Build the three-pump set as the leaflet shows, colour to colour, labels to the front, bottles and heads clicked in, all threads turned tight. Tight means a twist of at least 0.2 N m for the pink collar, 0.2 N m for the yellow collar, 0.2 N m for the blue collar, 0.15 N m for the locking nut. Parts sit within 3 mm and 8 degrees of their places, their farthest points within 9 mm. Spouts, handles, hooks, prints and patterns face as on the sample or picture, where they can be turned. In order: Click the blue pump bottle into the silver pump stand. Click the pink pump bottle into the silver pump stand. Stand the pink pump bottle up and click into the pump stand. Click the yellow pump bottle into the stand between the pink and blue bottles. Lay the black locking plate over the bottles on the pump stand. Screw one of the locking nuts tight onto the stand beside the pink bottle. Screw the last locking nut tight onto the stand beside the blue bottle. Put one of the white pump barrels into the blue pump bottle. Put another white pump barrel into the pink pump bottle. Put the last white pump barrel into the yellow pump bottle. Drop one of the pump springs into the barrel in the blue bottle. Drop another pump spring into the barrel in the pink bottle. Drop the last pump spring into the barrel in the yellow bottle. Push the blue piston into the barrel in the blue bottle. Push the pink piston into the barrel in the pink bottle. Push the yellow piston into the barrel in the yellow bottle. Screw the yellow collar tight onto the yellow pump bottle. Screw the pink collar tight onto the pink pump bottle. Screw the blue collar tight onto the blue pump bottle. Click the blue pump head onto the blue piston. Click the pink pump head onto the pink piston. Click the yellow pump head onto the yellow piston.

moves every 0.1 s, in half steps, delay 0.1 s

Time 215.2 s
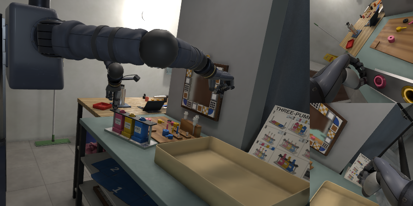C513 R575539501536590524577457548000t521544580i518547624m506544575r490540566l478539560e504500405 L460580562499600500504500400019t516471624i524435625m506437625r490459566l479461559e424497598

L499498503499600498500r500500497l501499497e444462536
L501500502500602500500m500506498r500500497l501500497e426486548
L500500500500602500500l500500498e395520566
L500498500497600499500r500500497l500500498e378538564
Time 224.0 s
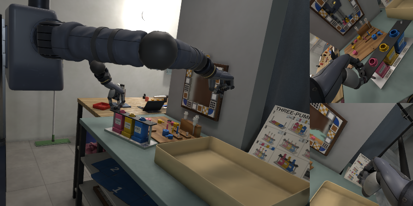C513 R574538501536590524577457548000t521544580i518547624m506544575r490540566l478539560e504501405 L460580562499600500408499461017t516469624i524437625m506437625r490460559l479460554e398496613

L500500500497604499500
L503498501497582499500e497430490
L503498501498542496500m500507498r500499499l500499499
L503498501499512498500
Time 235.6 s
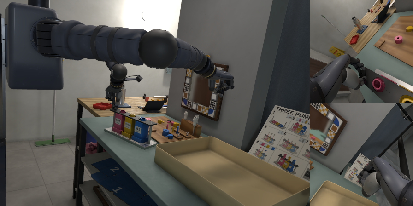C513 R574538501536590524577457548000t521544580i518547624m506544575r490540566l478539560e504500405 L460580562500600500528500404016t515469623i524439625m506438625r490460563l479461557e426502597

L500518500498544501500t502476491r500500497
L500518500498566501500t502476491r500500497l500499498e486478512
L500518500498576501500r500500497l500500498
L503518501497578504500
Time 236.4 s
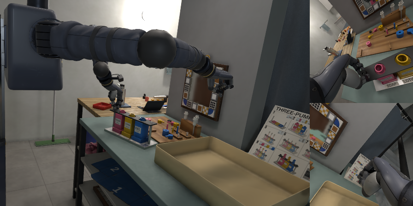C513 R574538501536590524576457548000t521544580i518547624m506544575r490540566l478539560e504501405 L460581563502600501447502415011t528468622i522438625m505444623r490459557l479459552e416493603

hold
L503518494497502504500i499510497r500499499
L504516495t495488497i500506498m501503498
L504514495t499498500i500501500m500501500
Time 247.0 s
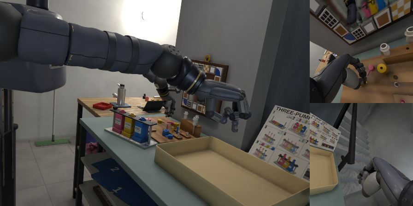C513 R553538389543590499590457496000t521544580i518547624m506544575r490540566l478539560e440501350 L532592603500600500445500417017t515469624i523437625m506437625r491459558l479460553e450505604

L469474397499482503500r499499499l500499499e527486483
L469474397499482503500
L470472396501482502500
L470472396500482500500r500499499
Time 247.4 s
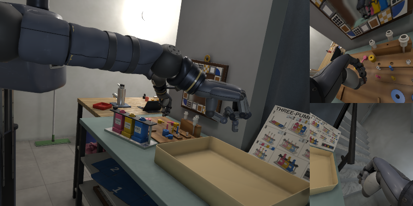C513 R553538389543590499590457496000t521544580i518547624m506544575r490540566l478539560e440501350 L525586582500600500456500410017t515469624i523437625m506437625r490458557l478458552e454503601

L470474396498482501500e546492458
L469474397499482503500e548490454
L470472396499482503500e550494449
L470472396498482501500e548496445
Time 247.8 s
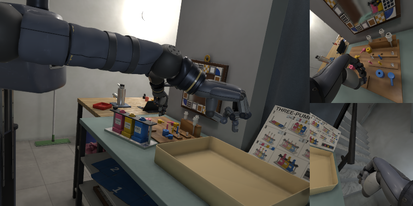C513 R553538389543590499590457496000t521544580i518547624m506544575r490540566l478539560e440501350 L519581562501600500467501405017t515469624i523437625m506437625r490457556l478458551e463502593

L469472397500484500500e549498438
L470474399501484502500e546500437
L472478404499486503500e543488432
L475484414498490501500e539466428
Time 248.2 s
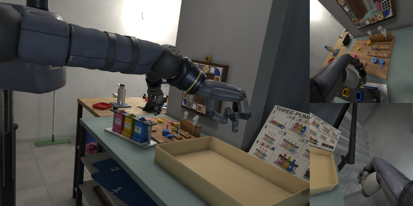C513 R553538389543590499590457496000t521544580i518547624m506544575r490540566l478539560e440501350 L512574537500600501481501402017t515469624i523437625m506437625r490457556l478458551e474501580

L483498441e527464443
L490510469e515484465
L496512488
L499506498
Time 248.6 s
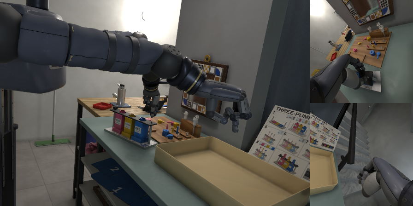C513 R553538388543590499590457495000t521544580i518547624m506544575r490540566l478539560e440501350 L508573523500600500486500401017t515469624i523437625m506437625r490457556l478458551e480496568

hold
hold
hold
hold
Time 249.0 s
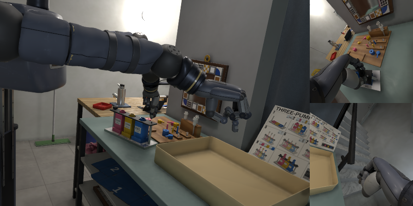C513 R553538389543590499590457496000t521544580i518547624m506544575r490540566l478539560e440500350 L508574523500600500486500401017t515469624i523437625m506437625r490457556l478458551e480496567

hold
L500510500
L499518498
L500520496
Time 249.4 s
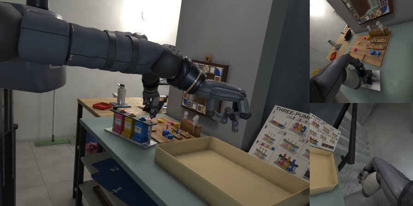C513 R553538389543590499590457496000t521544580i518547624m506544575r490540566l478539560e440500350 L508575523500600500486500401017t515469624i523437625m506437625r490457556l478458551e480497567

L501516497
L500514500
L498512501
hold
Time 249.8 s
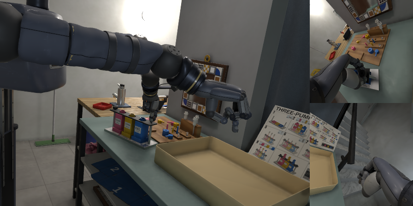C513 R553538389543590499590457496000t521544580i518547624m506544575r490540566l478539560e440500350 L508578523500600500486500401017t515469624i523437625m506437625r490457556l478458551e481499566

hold
L500500500
hold
L500500500500506500500
L500500500500540500500
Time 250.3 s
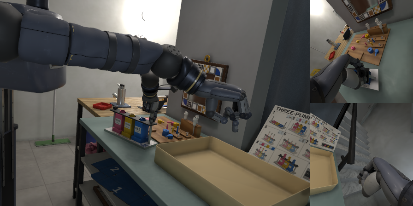C513 R553538389543590499590457496000t521544580i518547624m506544575r490540566l478539560e440500350 L508579523500600500486500401017t515469624i523437625m506437625r490457556l478458551e481499566

L500500500500578500500e484476531
L500500500500594500500
L499500503500596500500t501490497m500504499e469474552
L500500500500598500500
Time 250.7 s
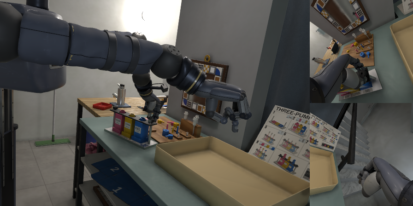C513 R553538389543590499590457496000t521544580i518547624m506544575r490540566l478539560e440500350 L508579523500600500442500419017t515469624i523437625m506437625r490457556l478458551e478496572

L500500500500598500500e447500580
L500500500498598501500e433522592
L500498500498598501500e427522585
L500498500500598500500e427516576
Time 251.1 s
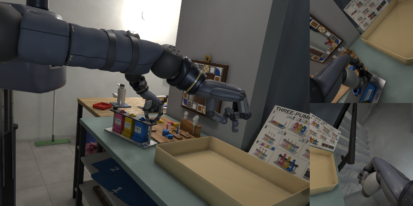C513 R553538389543590499590457496000t521544580i518547624m506544575r490540566l478539560e440501350 L508579523499600500402499479017t515470624i523437625m506437625r490457556l478458551e467495588

L500500500499596498500
L500500500497586499500
L498500501498578501500e485456506
L500498500500562500500
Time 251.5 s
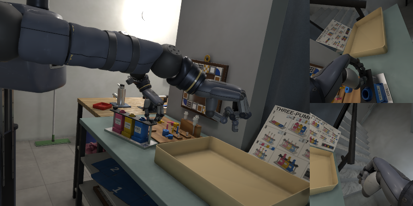C513 R553538389543590499590457496000t521544580i518547624m506544575r490540566l478539560e440500350 L508579523500600501408500540017t515469624i523437625m506437625r490457556l478458551e455495600

L502498499499532498500
L500498500500510500500
L500498500500502500500
hold
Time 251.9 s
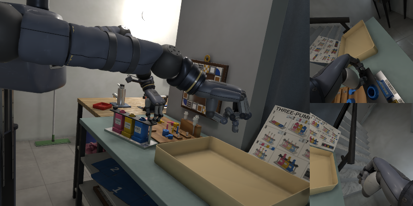C513 R553538389543590499590457496000t521544580i518547624m506544575r490540566l478539560e440501350 L508579523500600500428500570017t516470624i523437625m506437625r490457556l478458551e455489598

Lt500494498i500503499m500502499
L499498498500498500500t500499500i500501500m500501500
L499500498500484500500t500501500i500499500m500499500e490534515
L497500499501454502500t500502500i500497500m500497500e484572522
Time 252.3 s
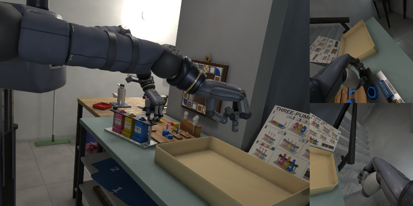C513 R553538389543590499590457496000t521544580i518547624m506544575r490540566l478539560e440500350 L508579523500600500428500569018t516470624i524437625m506437625r490457556l478458551e455489598

L498500501501428502500t500503500i500496500m500496500e492580515
L501498502500410500500i500496500m500496500
L503498501501402497500m500498500
L501500497501398497500m500498500r500501502l500501501e563522444
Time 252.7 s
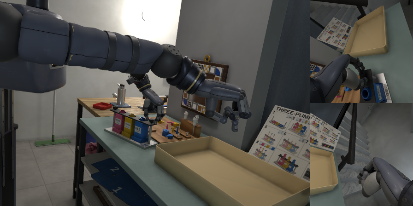C513 R553538389543590499590457496000t521544580i518547624m506544575r490540566l478539560e440501350 L507579523499600500407499537025t515473624i524433625m506433625r490457556l478458551e455503600

L501502497502398499500t500501500i500499500r500501504l501503503
L502500499502398499500m500499500r500503505l501502505e570516423
L500500500503398501500t500501500i500499500r500501506l500501503e566512418
L500500500503396501500t500501500l500500502
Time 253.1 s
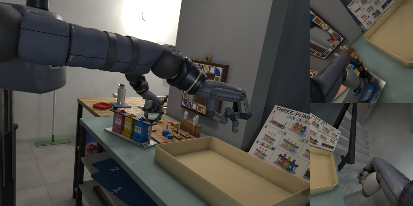C513 R553538389543590499590457495000t521544580i518547624m506544575r490540566l478539560e440501350 L508579523500600499411500454028t515475624i524431625m506431625r490459560l479461554e468508588

L497502499501396502500r500499503l500500502e544518429
L497502499501398502500r500500502e542484429
L499500498501402502500r500500502l500500502e537454433
L502498499503432501500e522462457
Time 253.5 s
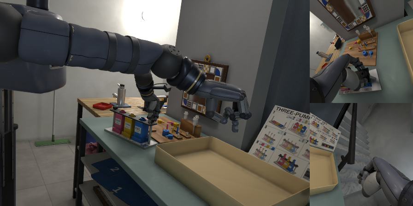C513 R553538389543590499590457496000t521544580i518547624m506544575r490540566l478539560e440501350 L508579523500600500468500405029t515475624i524431625m506431625r490459565l478461557e478509572

L500498500502472499500l501500502
L498500501500494500500
hold
Lt500499500i500501500m500503500
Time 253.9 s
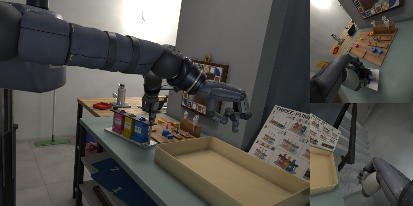C513 R553538389543590499590457495000t521544580i518547624m506544575r490540566l478539560e440500350 L508579523500600500499500400030t515475624i524431625m506431625r490460566l479461559e481505566

L502498499500504500500t500496500i500504500m500505500e502488499
L502498499m500505500e501484497
L500498500500506500500t500496500i500504500m500504500e501484497
L498500501500508500500t500497500i500504500e501482497
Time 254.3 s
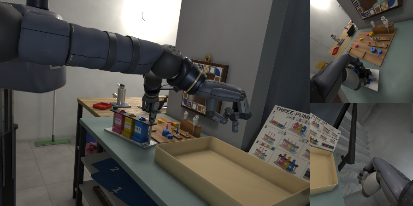C513 R553539389543590499590457496000t521544580i518547624m506544575r490540566l478539560e440501350 L508579523500600500497500400023t515473624i524434625m506435625r490460566l479461560e481503566

L499500503500538500500i500501500m500502499e496476509
L501500502500576500500t500493498i499501499m500503498r500500497l500500498
L498500501500596500500t500494498
L498500501500600500500t500493498m500502499r500500497l501500497
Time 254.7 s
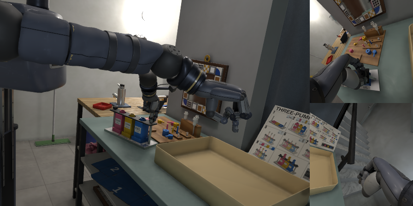C513 R553538389543590499590457495000t521544580i518547624m506544575r490540566l478539560e440500350 L508579523500600500468500405019t516471624i523437625m506437625r490459565l479461559e480498569

L501500502500600500500t499493498i500502500m500503499r500500497
L501498502500602500500t499492498m500504499r500500497l501500497
L501500502498602501500t499490497i500503499r500500497
L501500502498602501500t499489497i500504499m500505498r500500497l500500498e426514588
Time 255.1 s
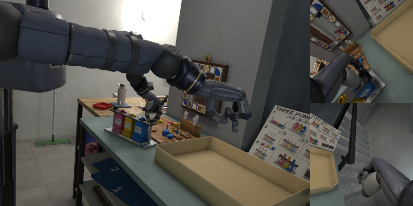C513 R553538389543590499590457496000t521544580i518547624m506544575r490540566l478539560e440500350 L508579523500600501411500454018t517470624i523437625m506437625r490460561l479461556e472495582

L501500502498602501500t498489497l500500498e422524584
L501500502497600499500t498488497i499505499m500506498r500499497l500499498
L501500502497590499500
L501500502500578500500m499507498l500499499
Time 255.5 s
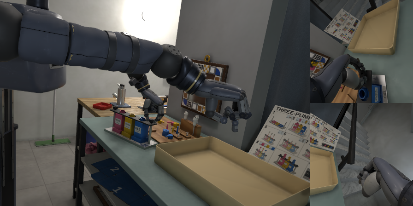C513 R553538389543590499590457496000t521544580i518547624m506544575r490540566l478539560e440500350 L508579523499600501404499527017t516469624i524437625m507437625r491460558l479460553e457497598

L500500500498568501500r499499499l500499499
L503500501497544499500
hold
Lr500498499l500499499
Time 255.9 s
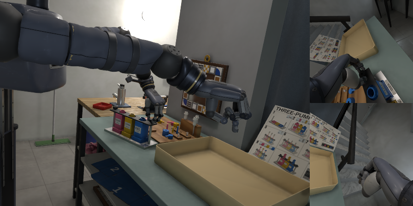C513 R553538389543590499590457496000t521544580i518547624m506544575r490540566l478539560e440500350 L508579523500600500428500569017t516470624i523437625m506438625r490458557l479459552e455490599

hold
Lt499491497i500504499m500505498r500499500
L503500501500498500500t500496499i500502499m500502499r500501500
L501500502500492500500t500501500i500499500m500499500l500501501e493516508
L500500500501466502500t500502500i500498500m500498500r500501500e487552518
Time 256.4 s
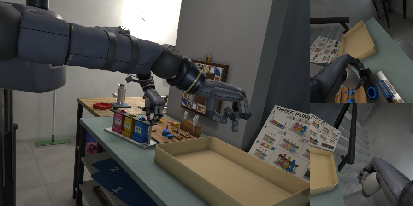C513 R553538389543590499590457496000t521544580i518547624m506544575r490540566l478539560e440500350 L508579523500600500428500570018t516470624i523437625m506438625r490457556l478458551e455490599

L498502501501434502500t500503500i500496500m500497500e490576516
L499500503500412500500t500503500i500496500m500496500
L501498502501402497500
L503498496501398497500m500497500r500500501
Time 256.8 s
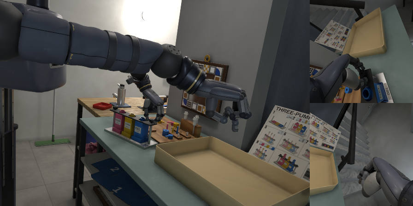C513 R553538389543590499590457496000t521544580i518547624m506544575r490540566l478539560e440500350 L507579523499600500406499534025t516473624i524433625m506434625r490458556l478459551e454502601

L503500496500398500500t500501500i500499500r500501502l501501504
L501502497500398500500r500501506l501501503e568522428
L498502501503398501500t499501500i500499500e568512419
L498500501503398501500l501502503e559514419
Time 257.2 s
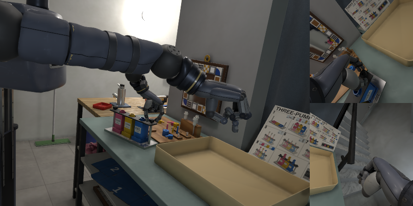C513 R553539389543590499590457496000t521544580i518547624m506544575r490540566l478539560e440500350 L508579523500600499409500459028t516475624i523432625m506431625r490459559l478460554e466509589

L497500499501398502500r500500502e549512425
L496500497501398502500r500500502l500501503e545484427
L499500498501398502500r500500502e542454426
L502498499503420501500r500500502e531452443
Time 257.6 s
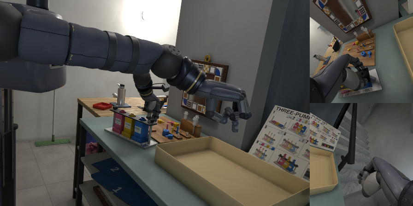C513 R553538389543590499590457496000t521544580i518547624m506544575r490540566l478539560e440500350 L508579523500600499462500407029t515475624i523431625m506431625r490459563l479462557e477509574

L500498500501460502500r500500502l500499501
L498498501
Ll500499501
L501500502500500500500
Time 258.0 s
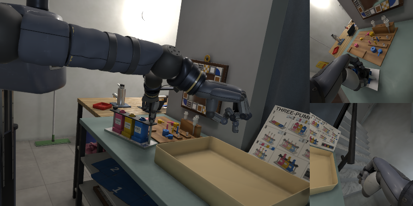C513 R553539389543590499590457496000t521544580i518547624m506544575r490540566l478539560e440501350 L508579523500600500498500400029t515475624i523431625m506431625r490459566l478461559e481504566

L500500500
hold
L499500498500502500500t500496500i500503500m501505500
L499500498500504500500
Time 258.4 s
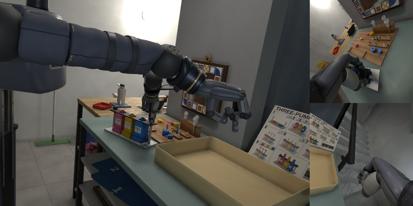C513 R553538389543590499590457496000t521544580i518547624m506544575r490540566l478539560e440501350 L508579523500600500498500400029t515475624i523431625m506431625r490459566l478461559e481504566

L499500498500504500500t500496500m500505500
L500500500500506500500t500497500i500503500
L500500500500528500500t500497500
L500500500500564500500t500501500i500498501e490476523
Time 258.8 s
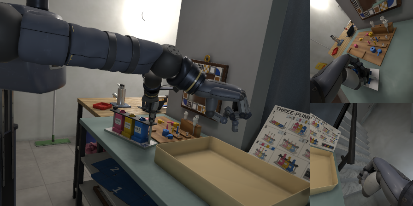C513 R553538389543590499590457496000t521544580i518547624m506544575r490540566l478539560e440501350 L508579523500600500495500400021t515471624i523435625m506436625r490459566l478461559e481504566

L501500502500592500500t500496499i500500499m500503499r500500499
L501500502500600500500t500490497i500503499m500505498r500500497l501500497
L500500500500600500500t501488497i499505499m500505498e465474559
L500500500500600500500t501488497m500506498r500500497e457470568
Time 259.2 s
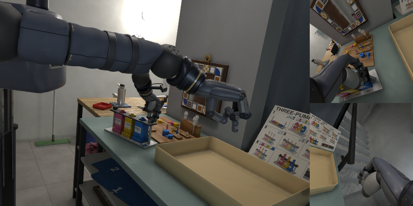C513 R553538389543590499590457496000t521544580i518547624m506544575r490540566l478539560e440500350 L508579523500600500439500420018t516470624i524436624m506438625r490459565l479461559e477499574

L502500499498602501500r500500497l501500498
L502500499498602501500t500487497i500505499m500507498l500500498e434498582
L500500500498602501500r500500497l500500498e425518582
L499500498500602500500t500487496l500500498
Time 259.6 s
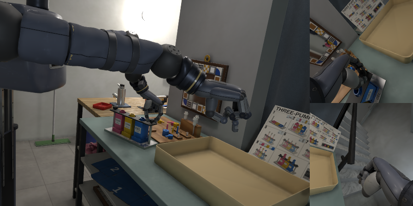C513 R553538389543590499590457496000t521544580i518547624m506544575r490540566l478539560e440500350 L508579523499600500403499475017t516469624i523436625m506438625r490459561l479461556e466495590

L499500498499596498500t500489497i499504499r500499497l500499498
L499500498498584501500t500490497i499503499m500505498l500499498
L498502496498574501500t499492498r499499498l500499498
L501500497497552499500t499493498i500503499m500504498r499499498e505458488
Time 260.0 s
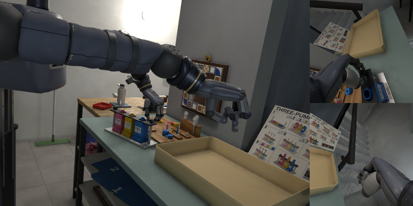C513 R553538389543590499590457496000t521544580i518547624m506544575r490540566l478539560e440500350 L508579523499600501414499551017t516469624i523436625m506438625r490459558l479460553e455494600

Lt500492498m500505498l500499499
Lt500490497r500499499
L499500498500500500500t500489497r500499499
Lt500490497
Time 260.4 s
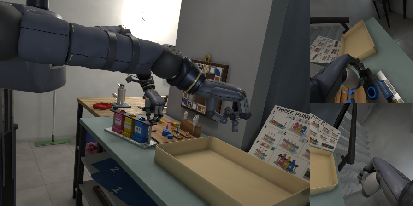C513 R553538389543590499590457496000t521544580i518547624m506544575r490540566l478539560e440500350 L508579523500600500428500570017t515470624i524437625m506438625r490458556l478458551e455488598

Lt500496499i500501500m500502499
L499500498500496500500t500501500i500499500m500499500r500501500e495514507
L498500496500472500500t500502500i500498500m500498500e487552518
L498502496501442502500t500503500i500497500m500497500e488582520
L500500500500420500500t501503500i500496500m500496500
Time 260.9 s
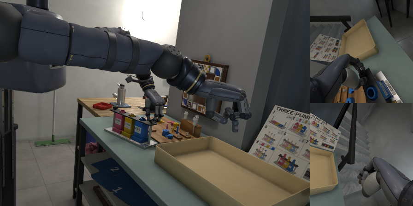C513 R553539389543590499590457496000t521544580i518547624m506544575r490540566l478539560e440501350 L508579523500600500426500567020t515471624i524436625m506437625r490458556l478458551e454493600

L502498504501406497500t501503500i500498500
L503498501501398497500t500502500m500498500
L503498496502396499500i500499500m500497500r500501504l500501501
L501500497502396499500r500501503l501502505e571520429
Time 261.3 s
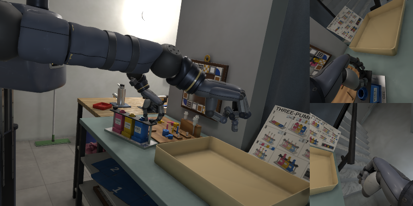C513 R553538389543590499590457496000t521544580i518547624m506544575r490540566l478539560e440500350 L507579523499600500400499503027t515475624i524433625m506433625r490458556l478458551e459505597

L500500500502396499500i500498500r500501507l500501504e570510418
L500498500502396499500l500501503
L500498500503396501500i500499501r500501503l500500502e549526425
L500502500503398501500r500500502e543508428
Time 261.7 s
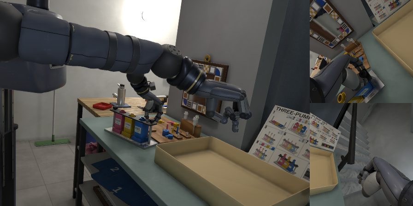C513 R553538389543590499590457496000t521544580i518547624m506544575r490540566l478539560e440500350 L508579523500600499427500432030t515475624i524431625m506430625r490460563l478460555e472509582

L499500498503398501500r500500502l501500502e540474429
L500498500502410499500e532454440
L502498499500448500500l500500502
L500498500r500500501
